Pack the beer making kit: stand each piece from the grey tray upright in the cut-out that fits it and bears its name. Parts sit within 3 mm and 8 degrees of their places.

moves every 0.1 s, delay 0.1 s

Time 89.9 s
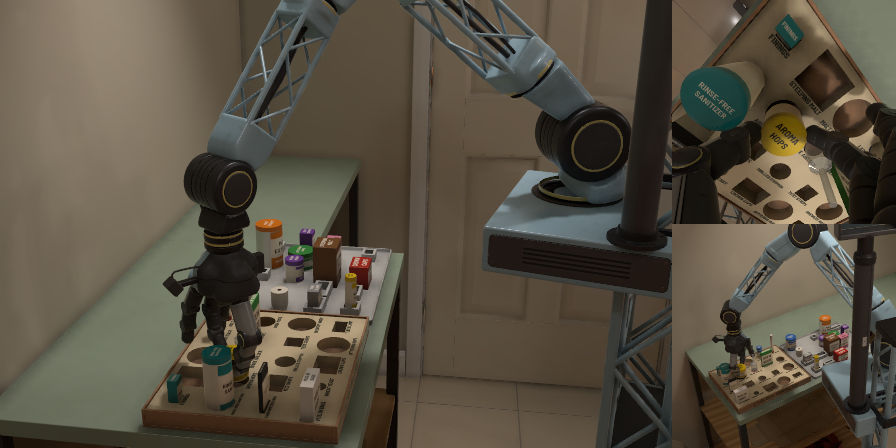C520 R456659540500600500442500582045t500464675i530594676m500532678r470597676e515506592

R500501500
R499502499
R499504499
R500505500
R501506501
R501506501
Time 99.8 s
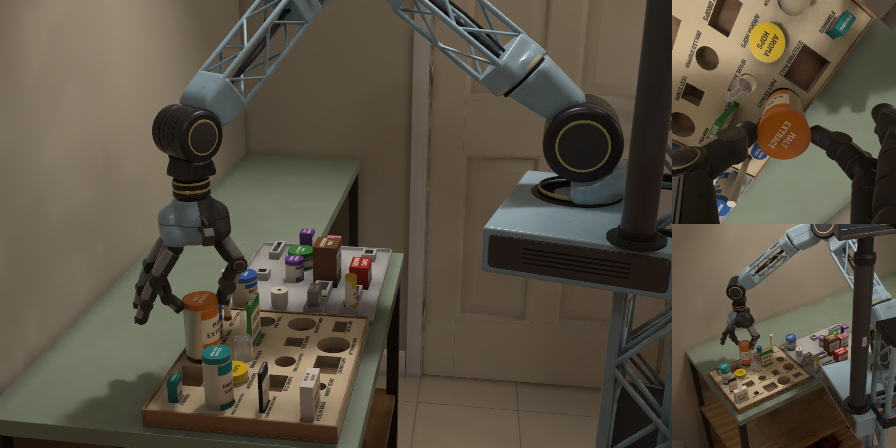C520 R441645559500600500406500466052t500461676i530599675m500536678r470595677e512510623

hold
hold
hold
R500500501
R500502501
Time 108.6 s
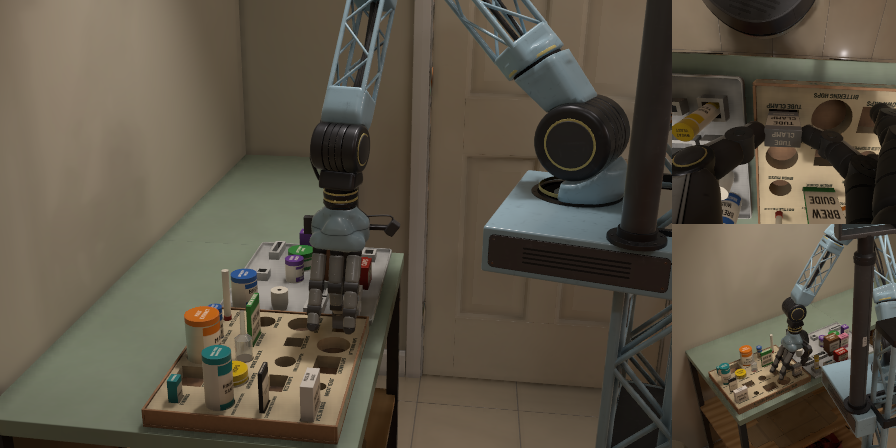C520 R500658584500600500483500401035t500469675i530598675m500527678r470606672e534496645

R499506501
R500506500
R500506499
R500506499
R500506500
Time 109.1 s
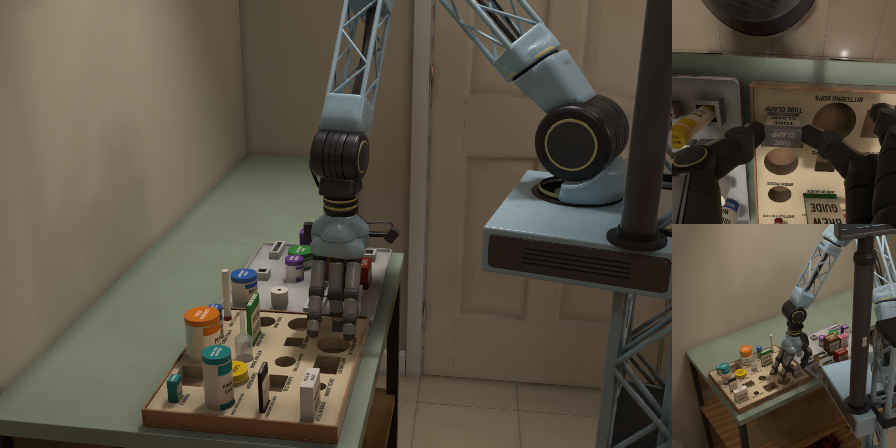C520 R500661584500600500483500401035t500469675i530598675m500527678r470606672e532497644

R500506501
R501505501
R501503500
hold
R500500500
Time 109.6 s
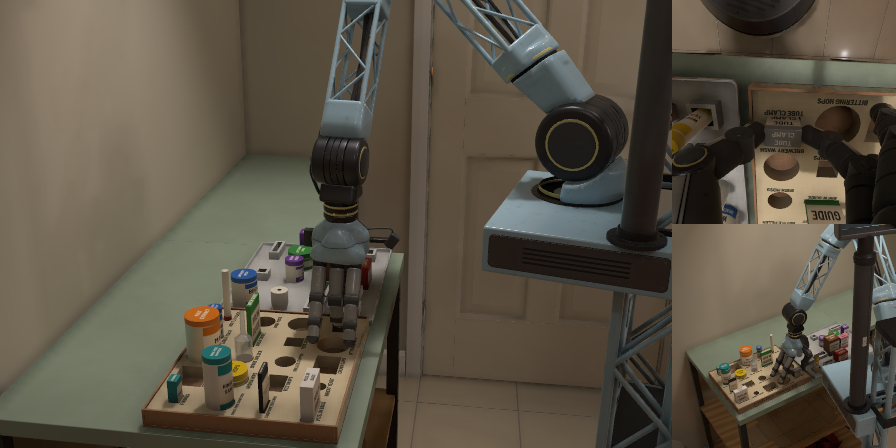C520 R500664584500600500483500401035t500469675i530598675m500527678r470606672e530499643

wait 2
R500501500t500505499i500499500m500493498r500501499
Rt500501500i500499500m500499500r500501500
R500501500t500499500i500501500m500501500
R500501500i500501500r500501499
Rt500499500m500500499
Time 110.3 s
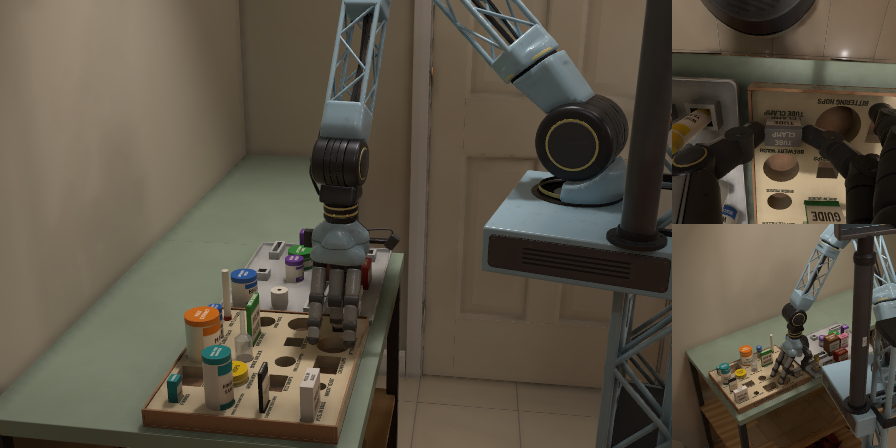C520 R500664584500600500483500401037t500468676i530597675m500528678r470605672e529499643

R500501500t500499500m500501500r500499501
Rt500495500m500504500r500498502
R500498500t500490500i500513492m500510500r500509494
R500491501t500489500i500519488m500512500r500510493
R501482503t500490500i500520487m500511500r500516488
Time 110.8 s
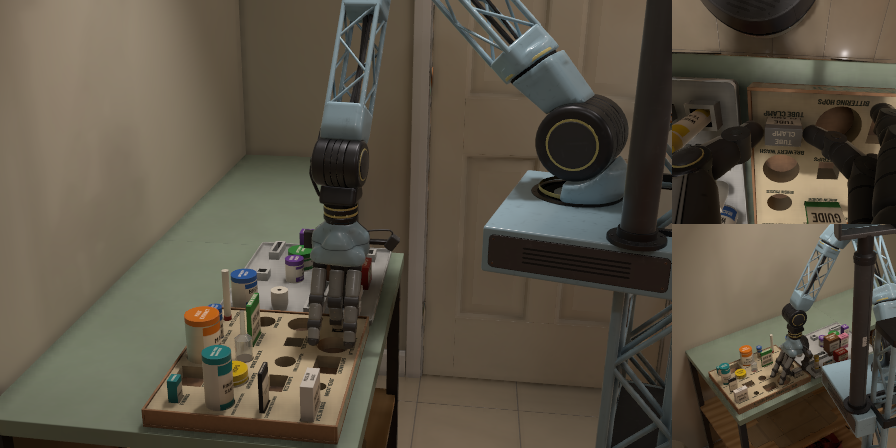C520 R500664584500600500483500401046t500463676i530600674m500533678r470606672e529499643

R502471511t500494500i500514489r500510492
R504464518t500497500i500509493r500509492e539480519
R506466532i500504496r500505495e547475515
R509474545i500505496r500504496e550471504
R509485555i500505496e546477504
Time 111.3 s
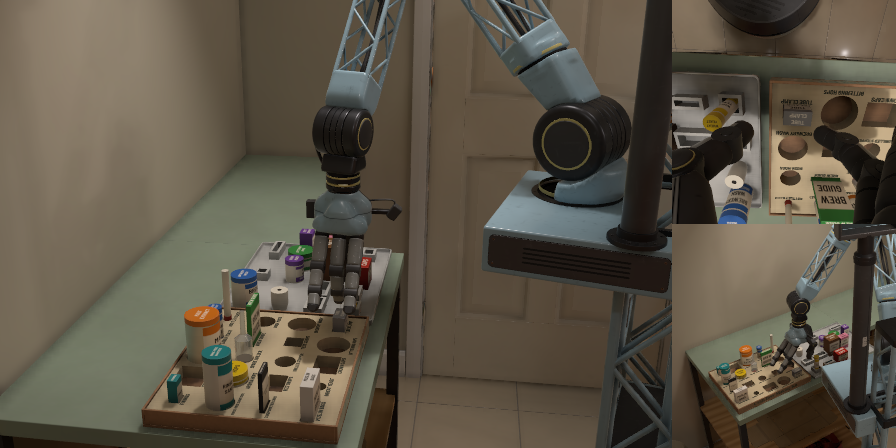C520 R501651592499600500483500401065t500455676i530620661m500543678r470622659e545490648

R510494559
R511503561
R511507561
R511510559
R510512557
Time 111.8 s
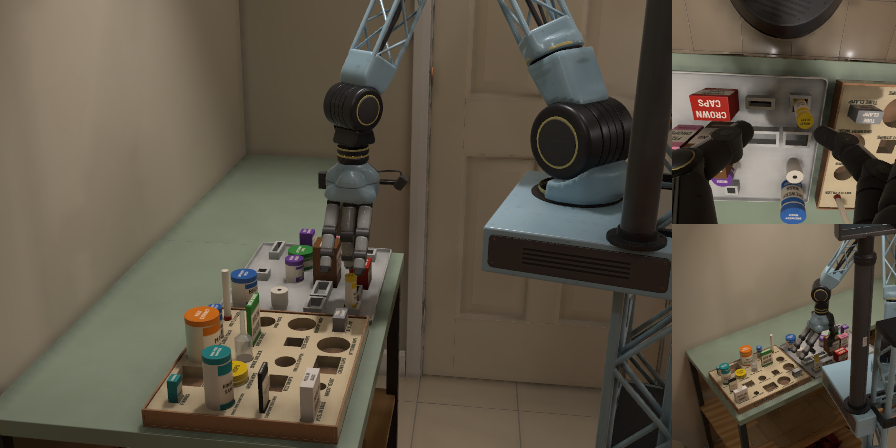C520 R506648620500600499483499401065t500455676i530625657m500543678r470624657e563484656

R509514550
R507515540e504510521
R504514526e498509515
R502513514e494507509
R501508504
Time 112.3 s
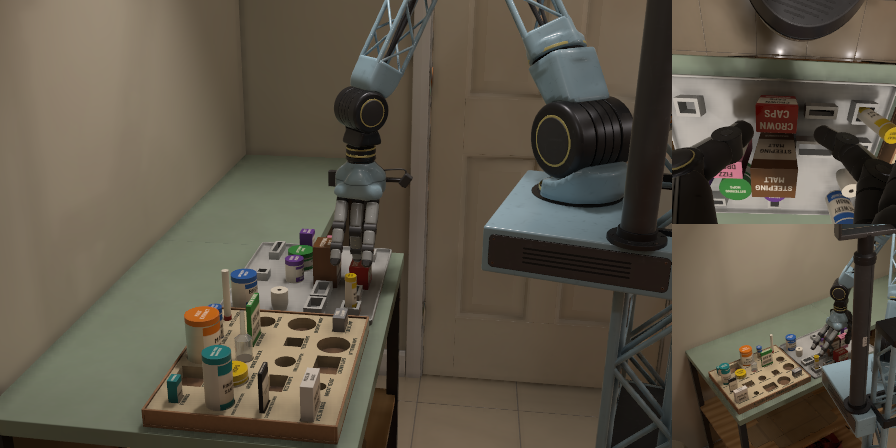C520 R510655643500600499483499401065t500455676i530625657m500543678r470624657e568488668

hold
hold
hold
R500500500
R500503501
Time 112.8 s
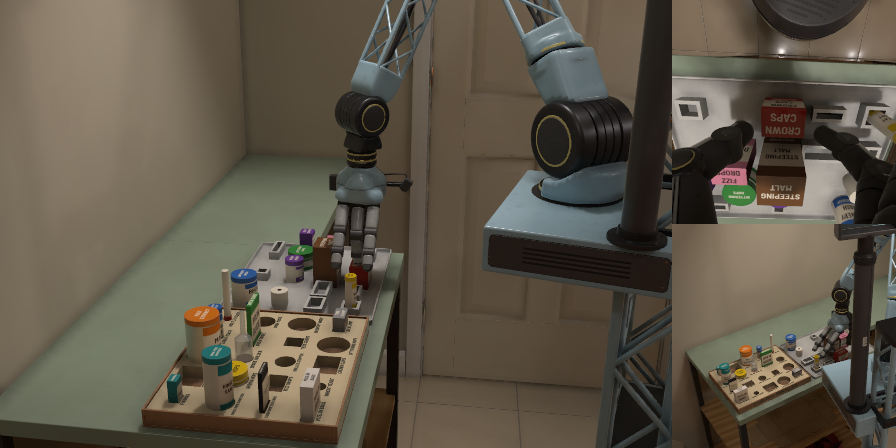C520 R510657644500600500483500401065t500455676i530625657m500543678r470624657e567489669

R500511501
R501518501500499499500
R501519500
R500515500
R500508499
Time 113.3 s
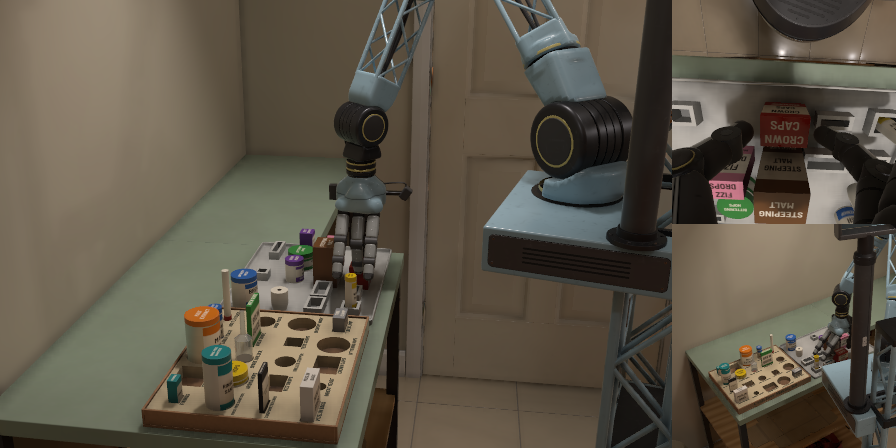C520 R510663644501600500484500401065t500455676i530625657m500543678r470624657e561493670

hold
hold
Rt500501500m500499500
Rt500504500m500496500
Rt500508500m500493500
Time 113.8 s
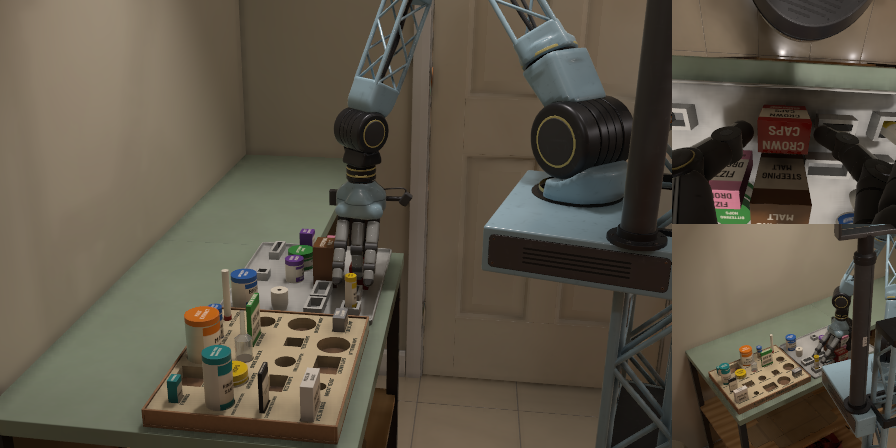C520 R510665644500600500484500401065t500455676i530625657m500543678r470624657e559494670

Rt500510500m500490500
Rt500502500i500499501m500496500r500500501
Rt500505499i500496503m500492499r500496504
Rt500507498i500493506m500487497r500493506
R500494500t500509498i500493506r500493506
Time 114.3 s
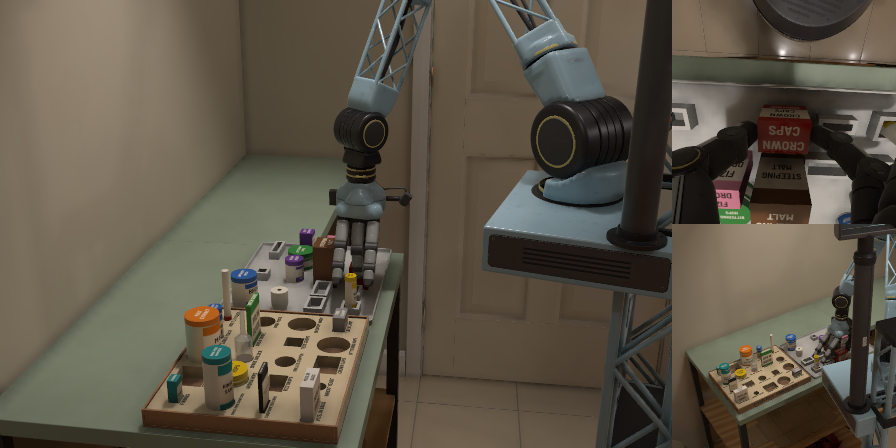C520 R510665644500600500484500401053t500460676i530624658m500537678r470624658e559494670

R500485499t500510498i500492506m500486497r500492506
R499470494i500492506r500492506
R498458485i500492506r500492506e532477484
R495454471i500492505r500492505e528476476
R492460457i500492505r500492505e515480472
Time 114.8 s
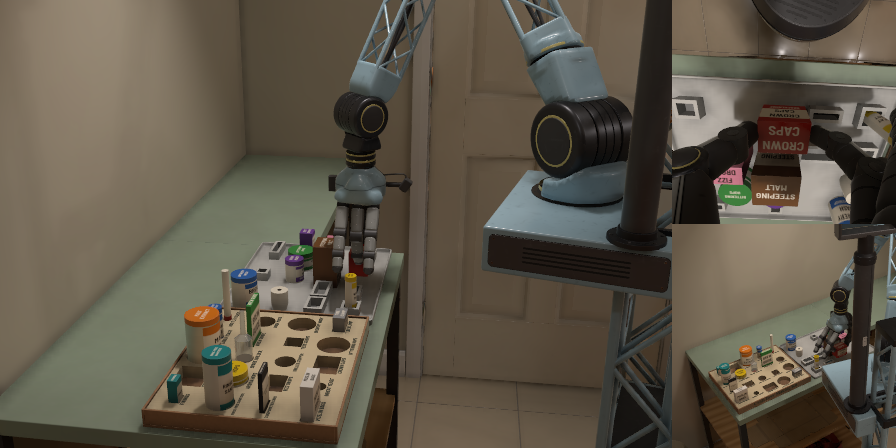C520 R510654642500600500484500401050t500462676i530612667m500535678r470612667e567488666

R489472445500500500500i500493504r500492505e499486471
R488483439i500493504r500492504e486492473
R489492438e477499480
R489497440i500495502r500496502e473504485
R489500442i500496502r500495502e470506485
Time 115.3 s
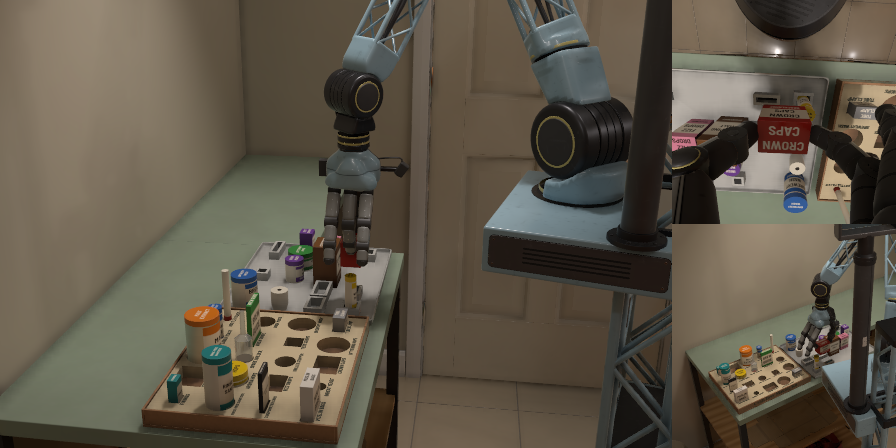C520 R505641616500600501484501401050t500462676i530601674m500535678r470600674e566481652

R490500443499501500500e469506480
R490501442i500496502e469506478
R490501443e469507476
R490502443e469509475
R490503444e468510474
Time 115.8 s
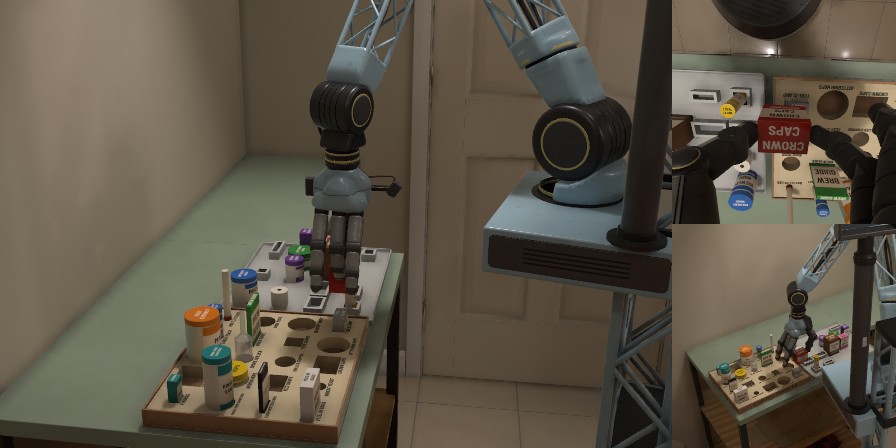C520 R500642587500600501483501401050t500462676i530596676m500535678r470595676e551484642

R491506445e467513473
R490511448e466515472
R491516450e465518471
R492522459e466519472
R495527469e469519474
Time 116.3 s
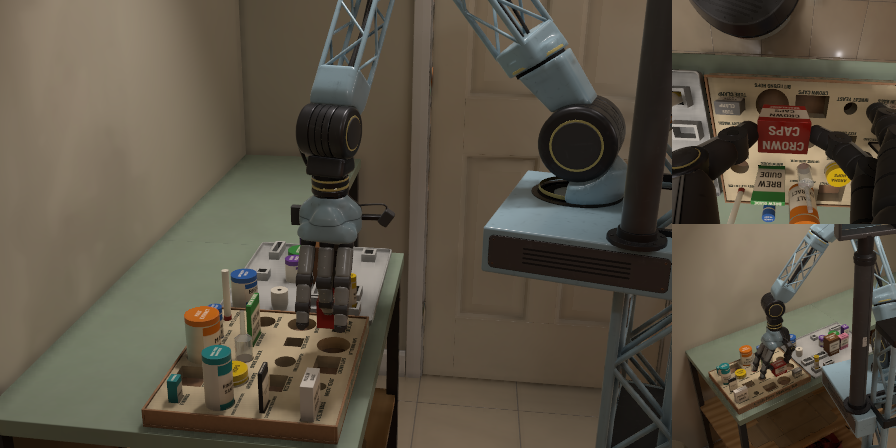C520 R496646560501600501483501401050t500462676i530595677m500535678r470595676e533491627

R497526482e476516481
R499519491e486511489
R499510498e494505495
R500505501e498502498
hold
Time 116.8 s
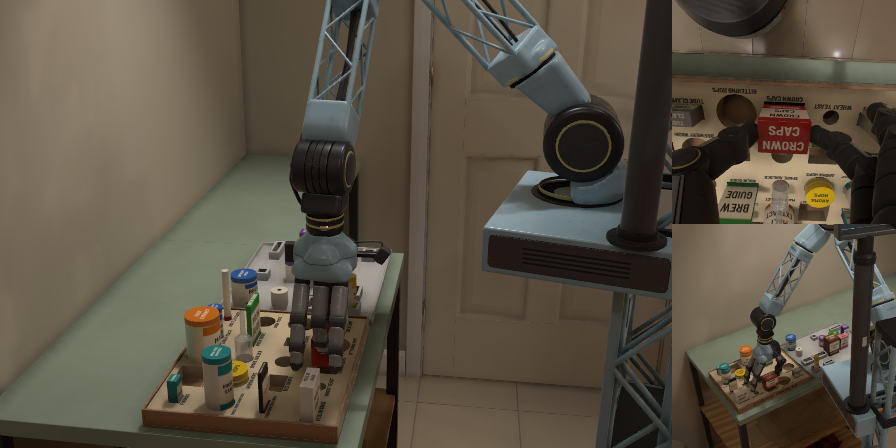C520 R494657551501600500483501401050t500462676i530595677m500535678r470595676e523498619

hold
hold
hold
hold
R501501499
R501503499500499500500
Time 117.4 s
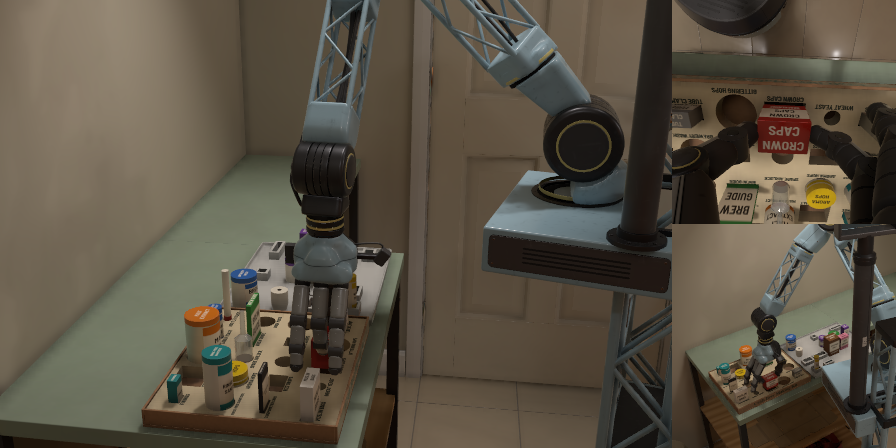C520 R494657551500600500483500401050t500462676i530595677m500535678r470595676e523498619

R500505499
R499505500
R500506500
R500506500
R500506500
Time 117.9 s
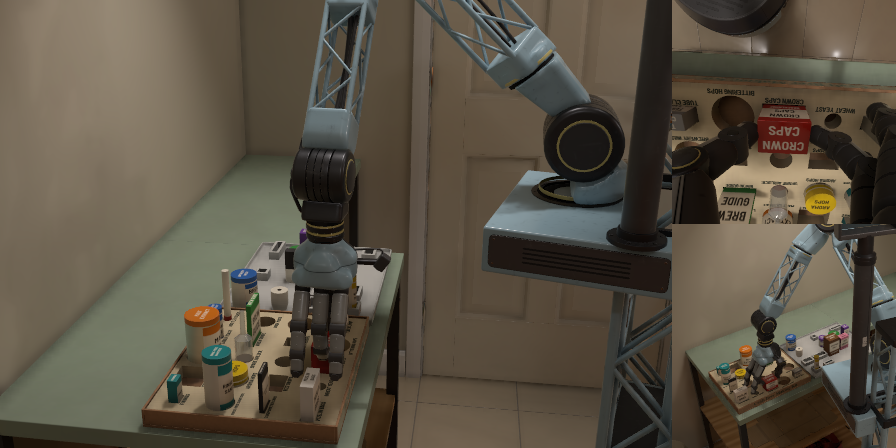C520 R494660550500600500484500401050t500462676i530595677m500535678r470595676e521500618

R500506500
R501506500
R501506500
R500505500
hold
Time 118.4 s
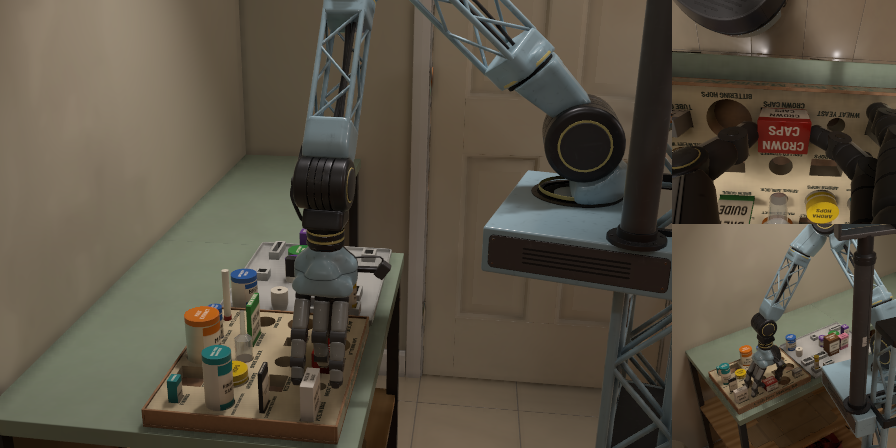C520 R494663550500600500484500401050t500462676i530595677m500535678r470595676e519501616

R500501500
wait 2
R500500501t500505499m500493498
R500501501t500501500m500499500
Rt500499500m500501500
R500501500
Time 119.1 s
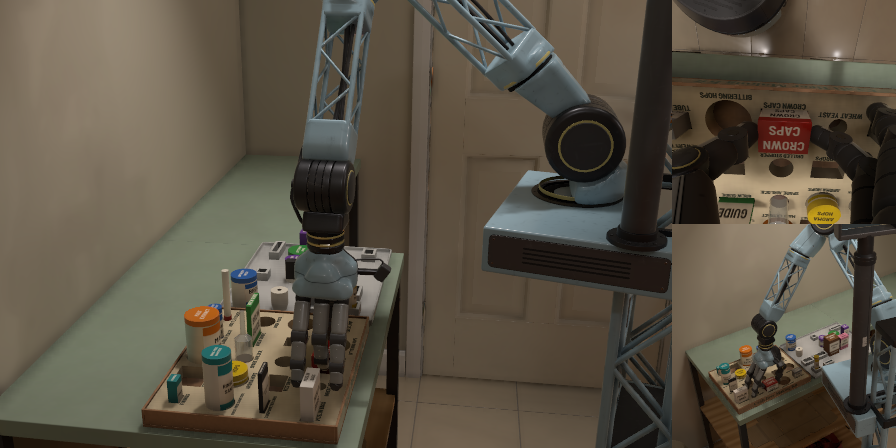C520 R494664551500600500484500401052t500461676i530595677m500537678r470595676e518502616

R500501500t500499500m500500499
Rt500498500m500501500
Rt500495500i500502499m500505500r500502499
R500497500t500492500i500516491m500507500r500515492
R500490500t500494500i500517491m500505500r500517491
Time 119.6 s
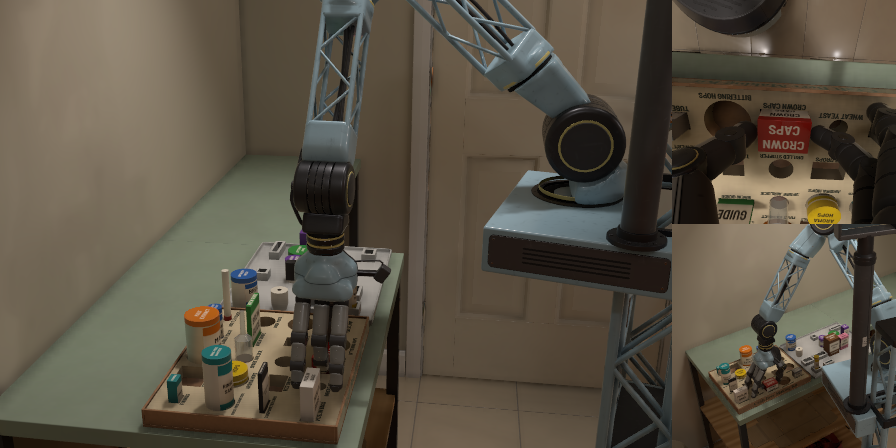C520 R494664551500600500484500401059t500458676i530596676m500540678r470596676e518502615

R500480502t500497500i500516490r500516490
R499465511500502500500i500515489r500515489e523481521
R498454522500504500500i500512491r500513490e534475530
R495457538500507500500i500510492r500509493
R494467549500510499500r500505496
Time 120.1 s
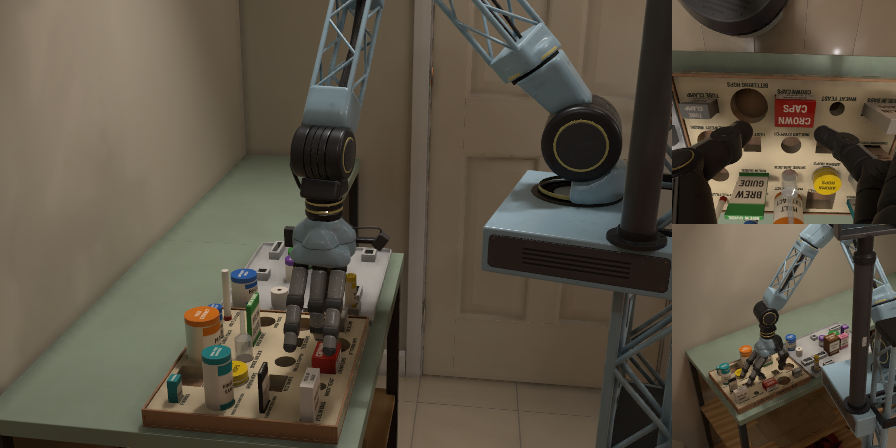C520 R493649556500600500481500402066t500454676i530621660m500544678r470621660e527495623

R492481558500512499500
R491490564500513499500i500501499r500502499
R492498568500513500500e524494532
R491501568500513500500e521497531
R491503568501513500500e518500528
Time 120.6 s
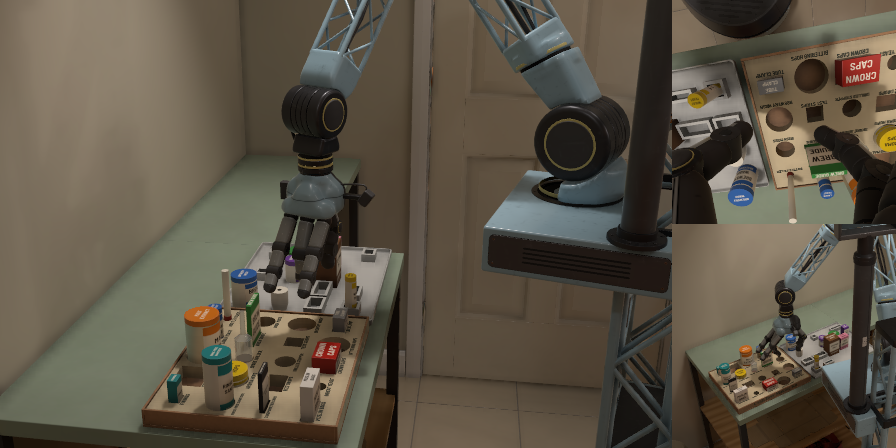C520 R489642586500600499461499408067t500454676i530624657m500544678r470625657e544487639

R491504567501513500500
R492505567501513500500
R492504568501513500500
R491504568501513500500
R490504567501513500500
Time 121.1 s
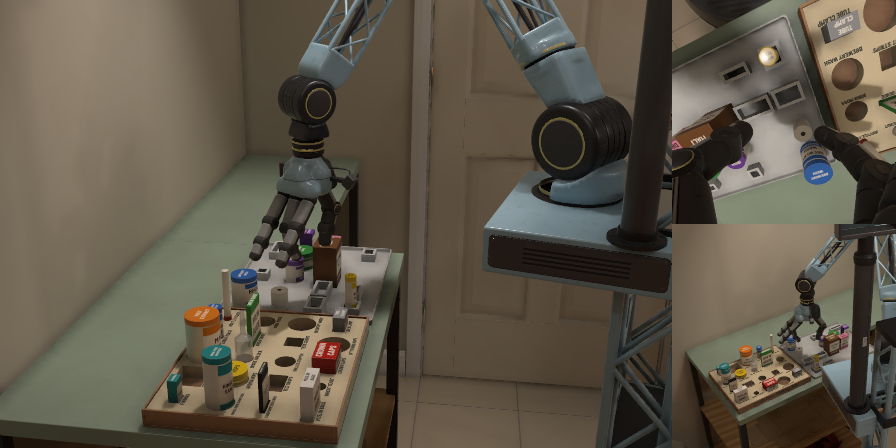C520 R485644620500600500441500419067t500454676i530624657m500544678r470625657e552488653

R491506567501513500500e509509528
R491507567501513500500
R492511566500513500500
R492516562501512500500
R494522550501510500500
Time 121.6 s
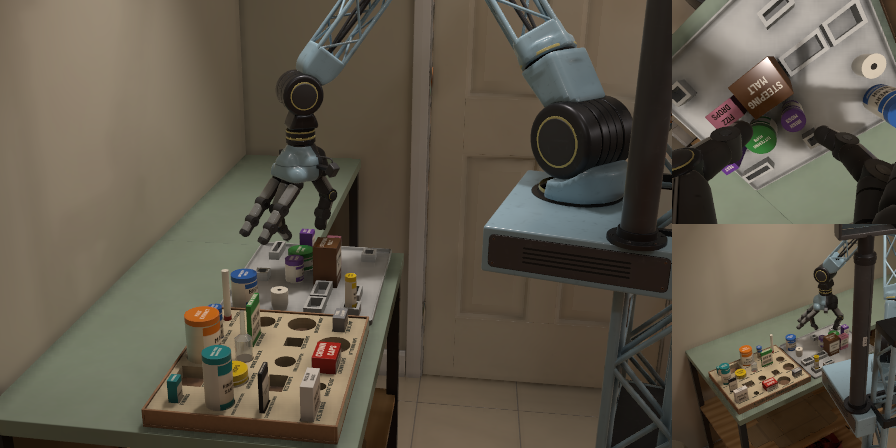C520 R480648653501600499424500435067t500454676i530624657m500544678r470625657e557493667

R495526536501507501500
R497523521501504501500
R498517509501502501500
R499509502
hold
